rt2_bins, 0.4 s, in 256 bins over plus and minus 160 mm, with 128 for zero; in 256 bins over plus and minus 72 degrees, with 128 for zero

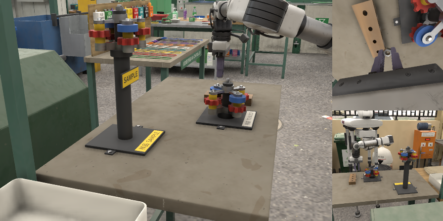R 622 -254 974, 0 0 -100, 28 96 0, 18. Base. Camera 794 1013 1265, 2 -94 -33, -100 -2 0

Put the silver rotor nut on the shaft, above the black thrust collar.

0 126 161 143 128 129 156 233 128 128 128
